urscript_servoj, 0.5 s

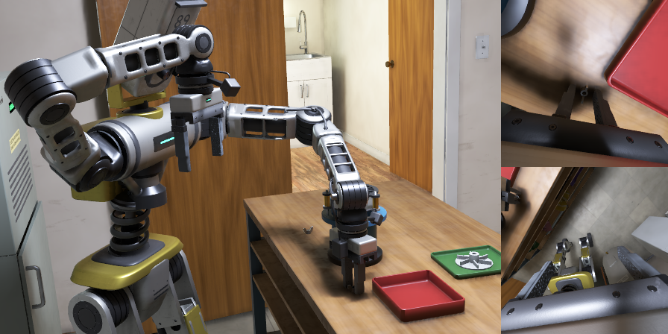R joints 144 48 -104 119 -46 97 -111, 295 -171 1224, 0 0 -100, 0 -100 0, 110. L joints 86 21 -109 78 -89 69 112, 495 98 875, 0 0 -100, 81 -58 0, 31. Torso joints 459. Base. Camera 894 -1154 1497, -44 86 -25, 90 44 -6
servoj([2.5074, 0.8393, -1.8131, 2.0717, -0.8103, 1.6982, -1.9362]) # right
rq_move(0) # right
servoj([1.5027, 0.3744, -1.9070, 1.3649, -1.5600, 1.2067, 1.9489]) # left
rq_move(184) # left
set_torso([0.459])
set_base([0.000, 0.000, 0.0000])

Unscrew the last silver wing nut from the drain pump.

servoj([1.5186, 0.3815, -1.8998, 1.3791, -1.5520, 1.2212, 1.9519]) # left
rq_move(185) # left
set_base([0.000, 0.000, 0.0001])
